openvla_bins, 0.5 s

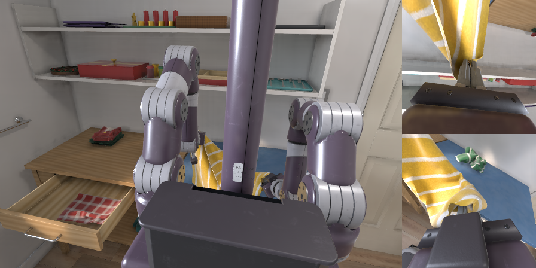R 277 195 944, -9 -3 100, 86 -51 6, 6. L -24 0 984, 9 -14 99, -99 -10 7, 6. Base. Camera 1537, 1 -91 -42

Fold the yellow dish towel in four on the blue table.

160 108 115 119 160 106 0 117 134 135 128 128 187 19 128 128 128
